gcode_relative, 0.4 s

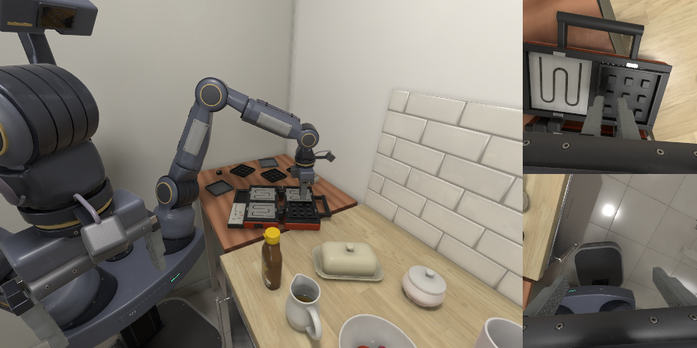R 422 -141 300, 0 0 -100, 0 -100 0, 110. L 394 482 99, 2 2 -100, 58 -81 -1, 16. Base. Camera 677 -189 568, -50 72 -48, 82 57 0

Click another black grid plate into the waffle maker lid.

T2 G91 G1 X-42.3 Y83.1 Z-1.8 A2.3 B-2.5 C7.5 S16.4
